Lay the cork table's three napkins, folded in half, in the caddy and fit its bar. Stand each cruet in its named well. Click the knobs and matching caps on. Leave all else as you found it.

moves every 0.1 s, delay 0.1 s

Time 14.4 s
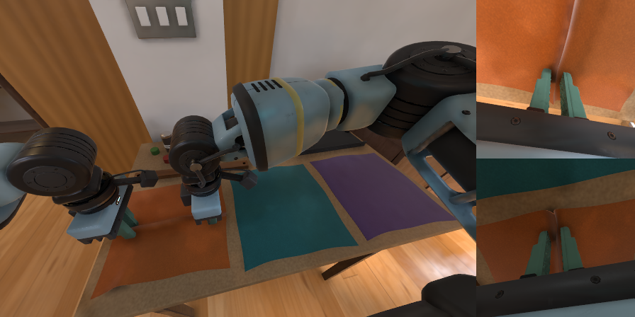C543 R485591299500600500520500402012e559520307 L441591291500600500520500402012e375536250 E489543

R500503501500500500494 L499503501500500500494
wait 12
L499504500
hold
R500503501500500500495
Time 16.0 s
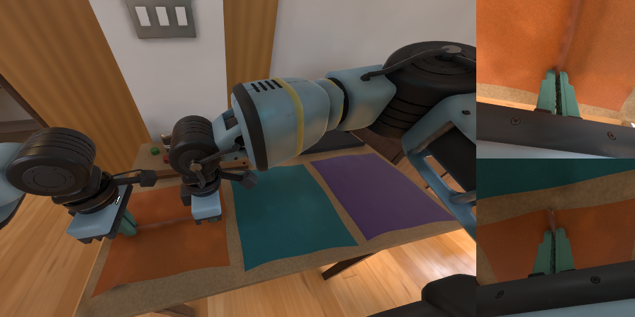C543 R485591299500600501520500402003e559520307 L440591291500600500520500402004e375536250 E489543

L499503500
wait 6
L500504500
hold
L499503500
hold
hold
hold
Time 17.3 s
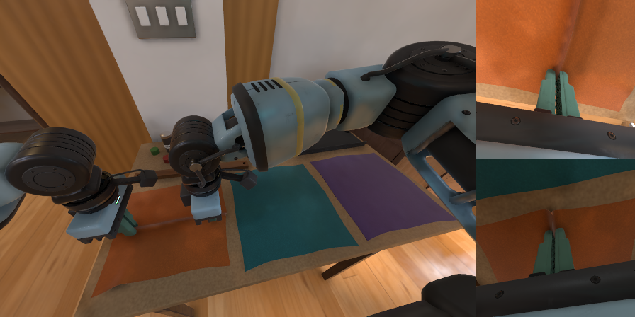C543 R485591299500600501520500402002e559520307 L440591291500600500520500402004e375536250 E489543

hold
hold
L499504500
hold
hold
L499503500
hold
hold
hold
hold
hold
hold
L500504500
hold
L499503500
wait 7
R500500501 L499499500
R500495501 L499494499
R500487500 L500486500500500500495
R500482500 L501480500
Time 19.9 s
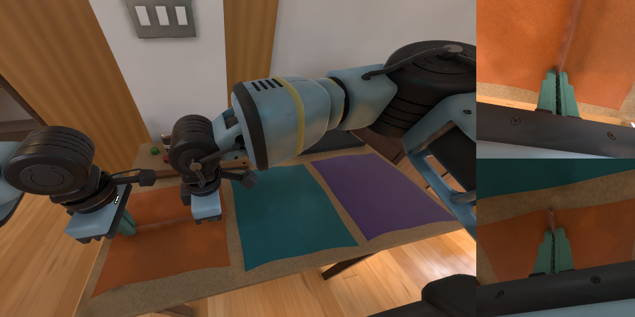C543 R485590299500600500520500402002e560519306 L440590291500600500520500402003e375536250 E489543

R500480500 L500478500
R500479500 L500478500
R500480500 L500478500
R500480500 L500479500
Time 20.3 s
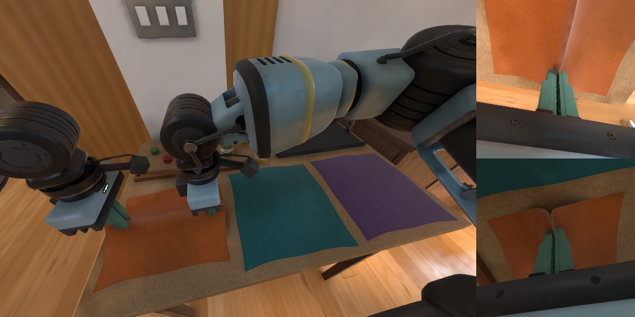C543 R485582299500600501520501402002e561516305 L440581291500600500520500402002e375532250 E489543

R500479500 L500479500
R499479500 L500479500e502487500
R500479501 L500478500
R500479500 L500478500
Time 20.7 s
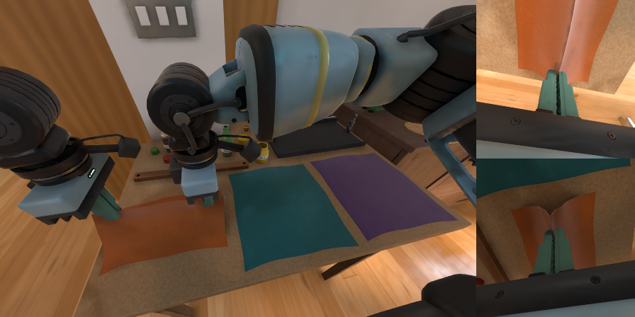C543 R485573299500600501520501402002e561512304 L440572291500600500520500402002e376528249 E489543

R500479501 L500479500
R500478501e499489495 L500480500
R500478500e500487494 L500480499
R500479500 L500480499
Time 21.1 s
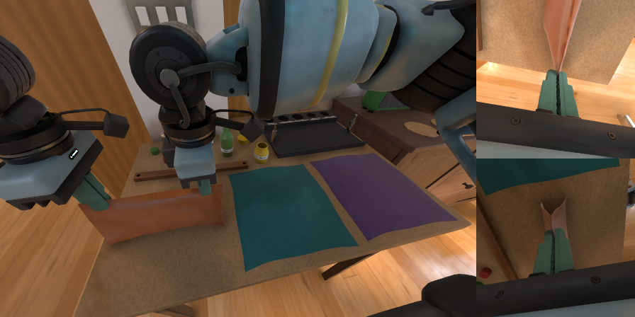C543 R485563299500600500520500402002e562507302 L440562291500600500520500402002e377523249 E489543

R500482501 L500483500
R500485501 L500486500
R499488500 L500489500
R500492500 L500493500
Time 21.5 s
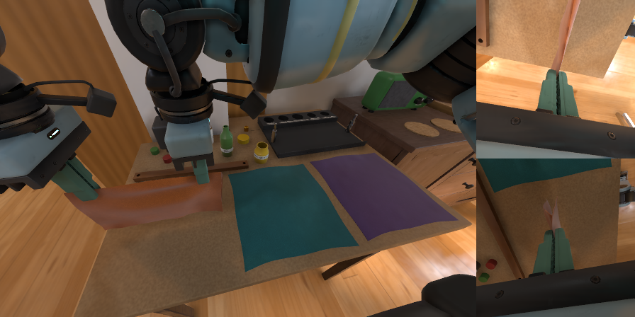C543 R485555300500600500520500402002e562503300 L441555290500600500520500402002e378520250 E489543

R500497500
hold
hold
L500500500
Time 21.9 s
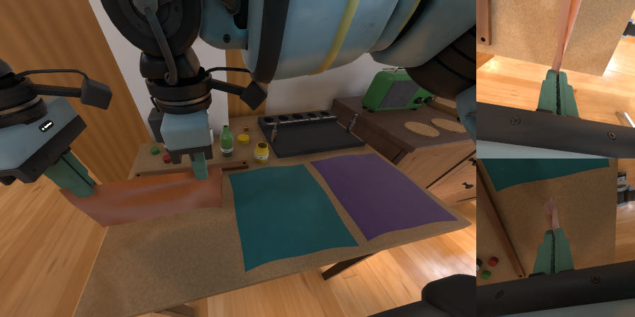C543 R485553300500600500520500402002e561503300 L441553290500600500520500402002e378519250 E489543

R500500500
hold
hold
hold
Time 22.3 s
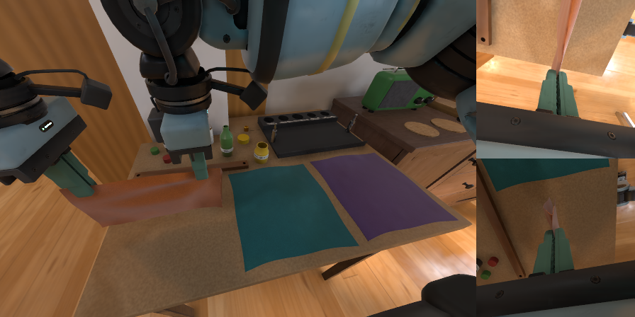C543 R485553300500600500520500402002e561503300 L441553290500600500520500402002e378519250 E489543

hold
hold
hold
hold
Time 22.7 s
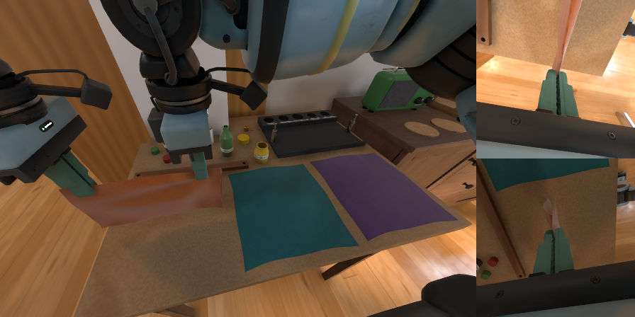C543 R485553300500600500520500402002e561503300 L441553290500600500520500402002e378519250 E489543

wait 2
B500497500
B501493500
B502490500
B503486500
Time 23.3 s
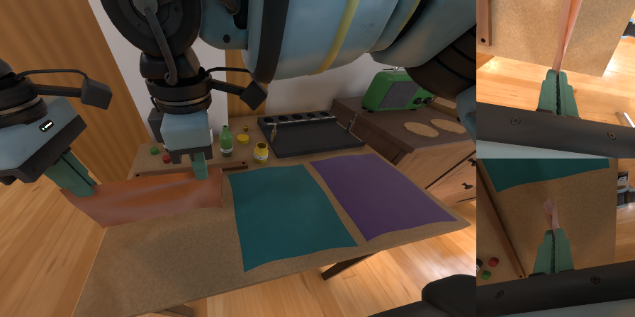C543 R485553300500600500520500402002e562503300 L441553291500600500520500402002e379519250 E489543

B504482500
B505479500
B506476500
B507473500
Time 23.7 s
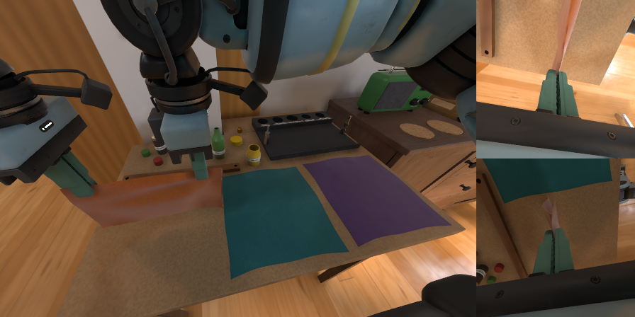C543 R485553300500600500520500402002e562503300 L441553290500600500520500402002e378519250 E489543

B507470500
B507467500
B508465501
B508464501
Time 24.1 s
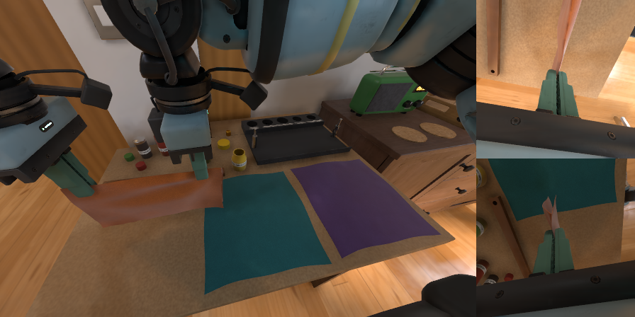C543 R485553300500600500520500402002e562503300 L441553290500600500520500402002e379519250 E489543

B509463500
B509462500
B509462500
B509462500
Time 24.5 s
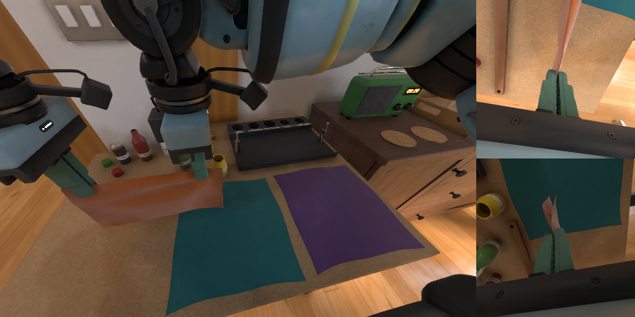C543 R485553300500600500520500402002e561503300 L441553290500600500520500402002e378519250 E489543

B509462500
B508462500
B508464500
B508465501
